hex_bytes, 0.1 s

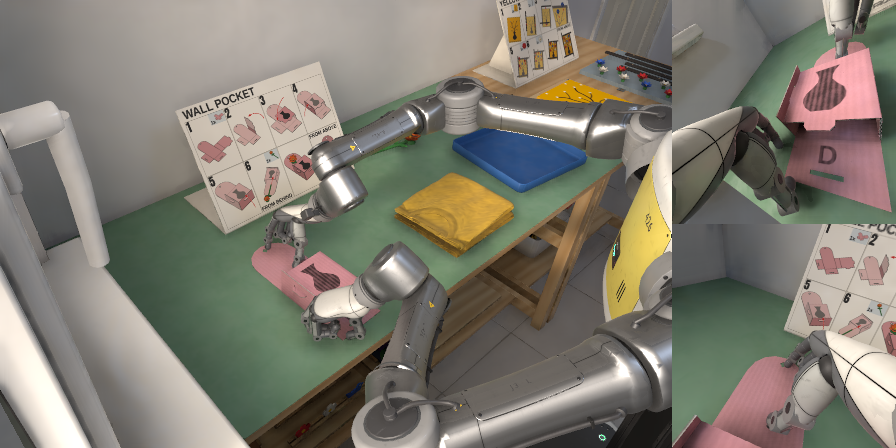R -104 840 914, -24 94 -25, -69 2 72, 49, tips 11 7 134, 16 97 136, 6 47 81, -11 43 71. L 12 854 698, 0 100 0, 100 0 -9, 29, tips 14 -18 122, 17 -80 123, 6 -47 81, -11 -43 72. Base. Camera 858, 1 64 77, 100 -2 0

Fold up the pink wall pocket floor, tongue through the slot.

8008008008008008007B78008008008097F17FF8008008008008008008097F77D3800800800D8480C7F2805800800800800800800800800800800800800
